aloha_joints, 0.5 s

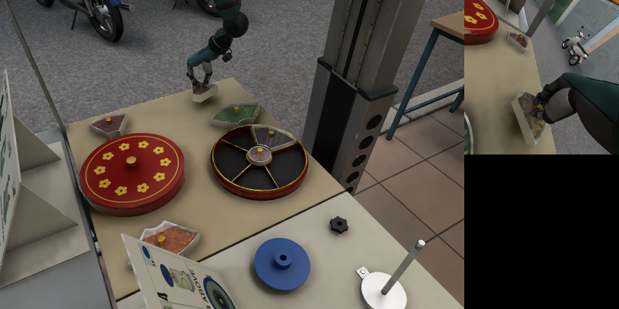R joints 37 87 112 -56 0, 370 -211 76, 0 0 -100, 80 -59 0, 7, tips 15 34 125, 24 54 125, 6 58 126. Torso joints 965. Base. Camera 700 705 701, -31 -64 -70, -90 44 1
[0.638, 1.512, 1.962, -0.981, -0.002, 0.07, 0.015, 0.034, 0.125, 0.024, 0.054, 0.125, 0.006, 0.058, 0.126, 0.965, 0.000, 0.000, 0.000]

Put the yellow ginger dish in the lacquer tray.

[0.376, 1.491, 2.156, -1.156, -0.006, 0.00, 0.017, 0.046, 0.120, 0.023, 0.050, 0.123, 0.006, 0.050, 0.122, 0.965, 0.000, 0.000, 0.000]
